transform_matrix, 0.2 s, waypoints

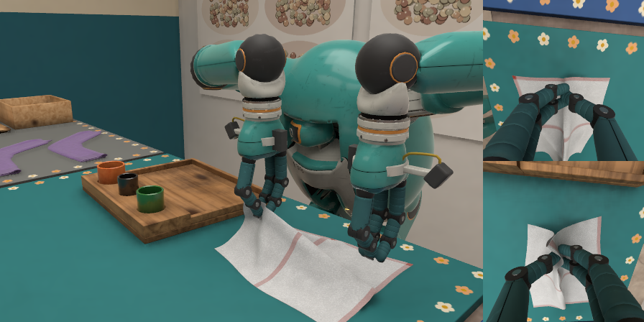R 511 182 68, -3 1 -100, -100 0 3, 0, tips 0 -13 144, 12 0 145, -12 -1 146. L 513 382 69, -2 0 -100, 100 0 -2, 0, tips 0 4 143, 12 1 145, -12 2 145. Base. Camera 995 633 341, -66 -69 -28, -72 69 0
right matrix: 0.002 -1.000 -0.026 0.511 -1.000 -0.002 0.012 0.182 -0.012 0.026 -1.000 0.068; gripper: 0.000; thumb: 0.000 -0.013 0.144; index: 0.012 0.000 0.145; middle: -0.012 -0.001 0.146
left matrix: 0.001 1.000 -0.019 0.513 1.000 -0.001 0.004 0.382 0.004 -0.019 -1.000 0.069; gripper: 0.000; thumb: 0.000 0.004 0.143; index: 0.012 0.001 0.145; middle: -0.012 0.002 0.145
base: 0.000 0.000 0.000

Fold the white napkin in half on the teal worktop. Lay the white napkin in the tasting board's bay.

right matrix: 0.006 -1.000 -0.024 0.511 -1.000 -0.007 0.014 0.182 -0.014 0.024 -1.000 0.070; thumb: 0.000 -0.002 0.140; index: 0.012 -0.007 0.142; middle: -0.012 -0.010 0.141
left matrix: 0.001 1.000 -0.020 0.513 1.000 -0.001 0.004 0.381 0.004 -0.020 -1.000 0.071; gripper: 0.009; thumb: 0.000 0.020 0.146; index: 0.012 -0.016 0.148; middle: -0.012 -0.016 0.148
